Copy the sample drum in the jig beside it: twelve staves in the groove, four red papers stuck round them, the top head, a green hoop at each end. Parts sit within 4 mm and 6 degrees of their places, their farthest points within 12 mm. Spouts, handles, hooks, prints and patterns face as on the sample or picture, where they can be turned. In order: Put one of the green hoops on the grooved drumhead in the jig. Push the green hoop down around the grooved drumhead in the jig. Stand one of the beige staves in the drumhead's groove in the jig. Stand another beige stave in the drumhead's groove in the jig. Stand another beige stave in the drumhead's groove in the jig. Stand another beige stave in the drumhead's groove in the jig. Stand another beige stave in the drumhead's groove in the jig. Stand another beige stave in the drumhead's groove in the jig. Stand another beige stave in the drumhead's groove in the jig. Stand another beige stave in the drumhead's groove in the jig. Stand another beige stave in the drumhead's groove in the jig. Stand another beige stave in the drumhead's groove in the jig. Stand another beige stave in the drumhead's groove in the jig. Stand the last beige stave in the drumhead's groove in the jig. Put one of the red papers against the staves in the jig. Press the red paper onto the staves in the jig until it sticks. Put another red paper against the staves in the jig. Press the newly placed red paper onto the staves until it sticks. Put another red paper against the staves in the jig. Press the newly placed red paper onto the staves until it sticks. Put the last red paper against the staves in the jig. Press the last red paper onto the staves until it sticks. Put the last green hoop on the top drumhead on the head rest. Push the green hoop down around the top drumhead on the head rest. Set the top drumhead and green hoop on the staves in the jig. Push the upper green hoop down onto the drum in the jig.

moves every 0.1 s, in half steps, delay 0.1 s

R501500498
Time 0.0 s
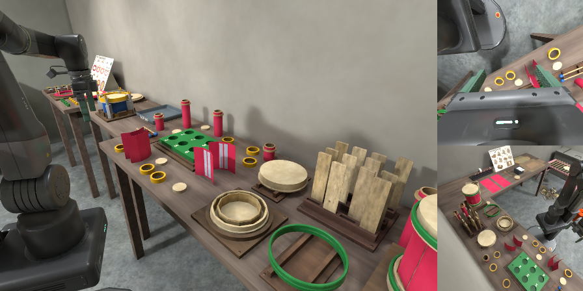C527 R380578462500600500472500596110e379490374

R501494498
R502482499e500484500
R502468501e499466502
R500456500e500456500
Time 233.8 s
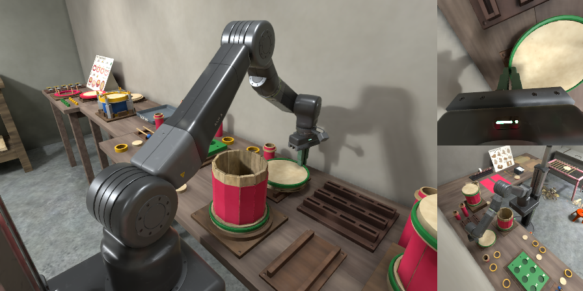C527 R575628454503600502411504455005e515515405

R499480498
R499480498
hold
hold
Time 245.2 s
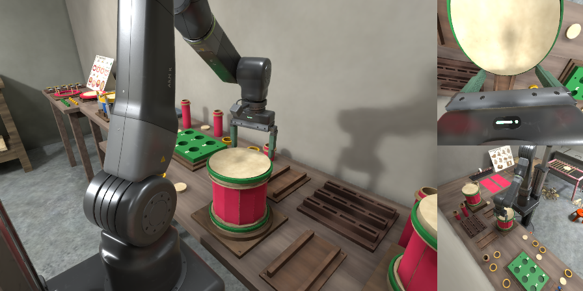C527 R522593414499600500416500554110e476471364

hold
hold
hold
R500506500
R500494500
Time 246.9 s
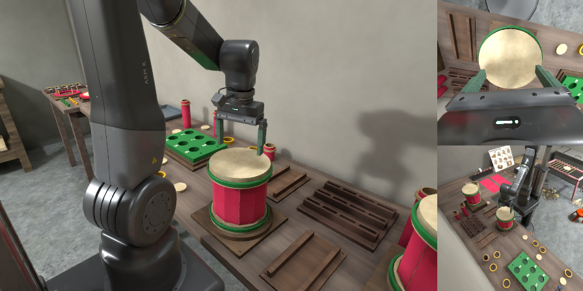C527 R511581397500600500416500554110e463466341

R497496497
R487480480
R474462459
R463444442
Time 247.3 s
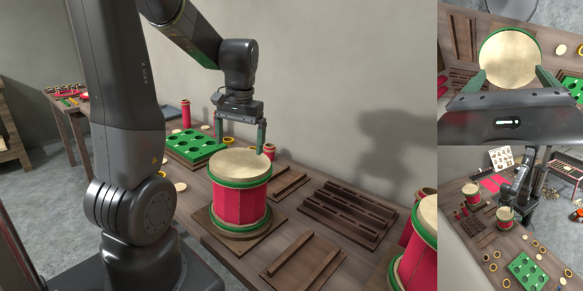C527 R510579396500600500416500554110e462466338

R457436434
R462446443
R474462461
R488480482498500499500
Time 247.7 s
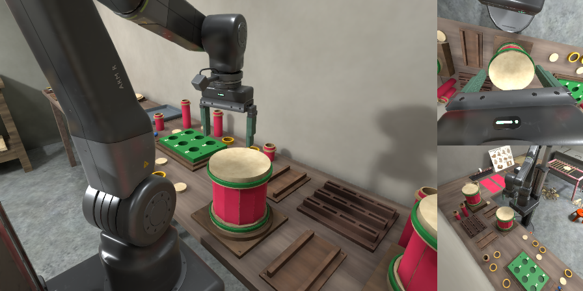C527 R502567383500600500416500554110e451467317

R497494495
hold
hold
hold
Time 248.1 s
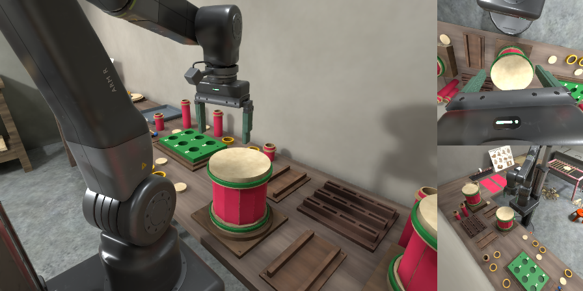C527 R500564380500600500416500554110e449468313

hold
R519522528500500500460
R538548557500500500460
R549574576500500500460
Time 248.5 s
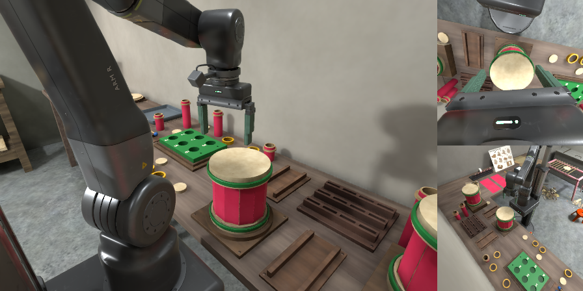C527 R502567384500600500416500554110e451467317

R549586576500500500460
R533584551500500500460
R516570523502500499470
R505546505502500499500
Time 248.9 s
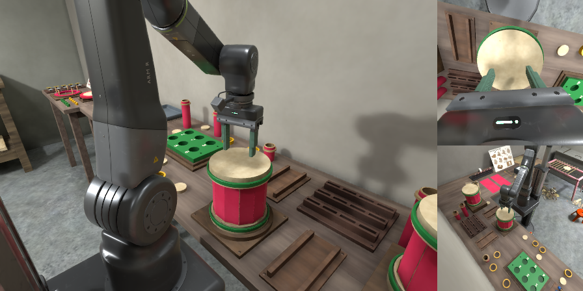C527 R511585397500600499416500554057e464466343

R500528500
R500516500
R500510500
R499504502
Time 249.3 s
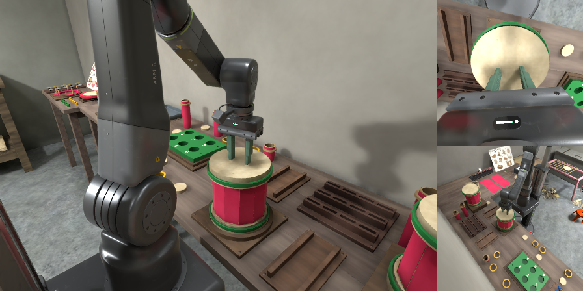C527 R511591398500600500416500554040e467467349

R501504502
R501504502
hold
hold
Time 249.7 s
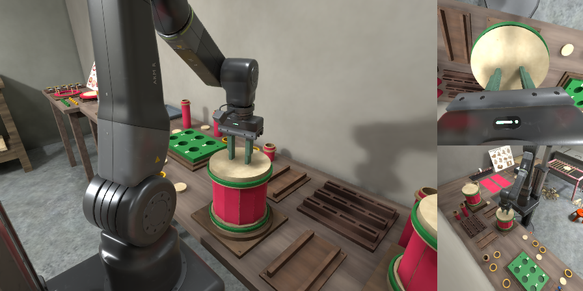C527 R511591398500600500416500554040e467467349

R500500500
R500492500
R500480500
R499468498
R486454477
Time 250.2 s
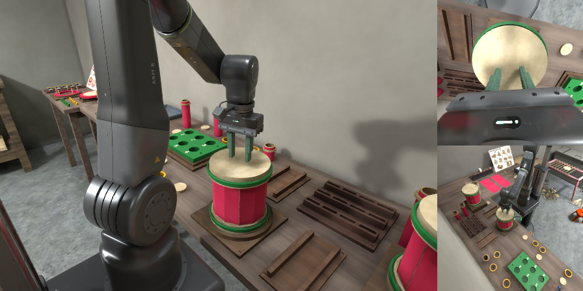C527 R511588398500600500416500554040e467467348

R473440457
R460424437
R454414429
R459426439
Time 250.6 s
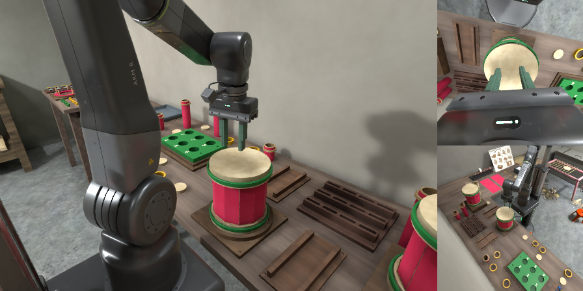C527 R505574388500600500416500554040e458466331

R473450457
R487476480
R497492495
hold
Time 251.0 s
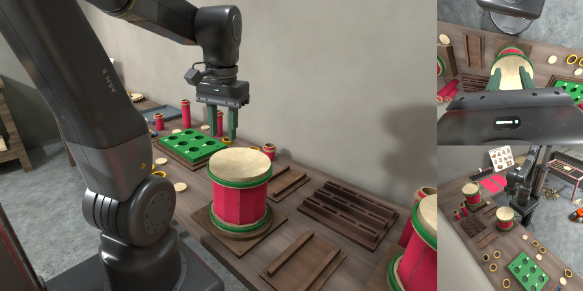C527 R500564380500600500416500554040e449468313

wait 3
R500500500500500500540
R500500500500500500540
R500500500500500500540
R500500500500500500540
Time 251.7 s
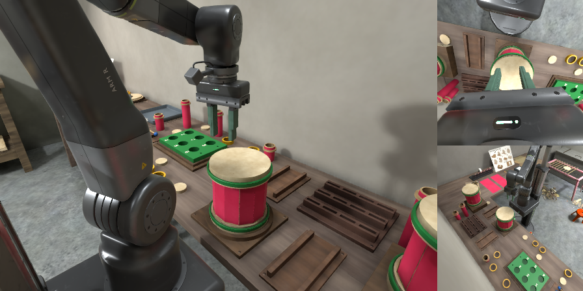C527 R500564381500600500416500554040e449468313

R500500500500500500540
R500500500500500500530
hold
hold
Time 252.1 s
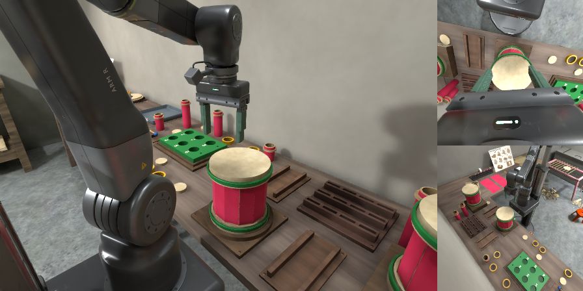C527 R500564380500600500416500554083e449468313

hold
hold
hold
hold
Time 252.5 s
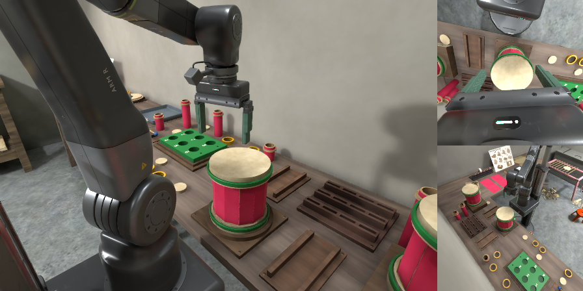C527 R500564380500600500416500554110e449468313

hold
hold
hold
hold
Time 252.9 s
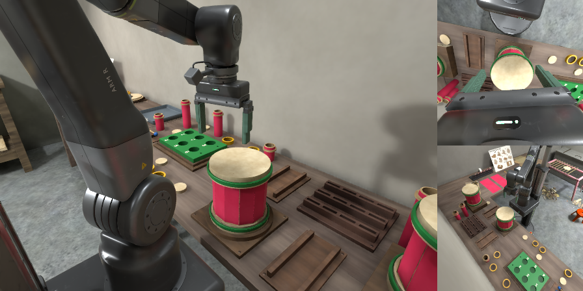C527 R500564380500600500416500554110e449468313

hold
hold
hold
hold
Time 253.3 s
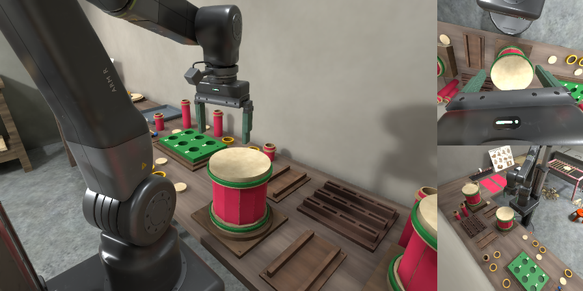C527 R500564380500600500416500554110e449468313

done
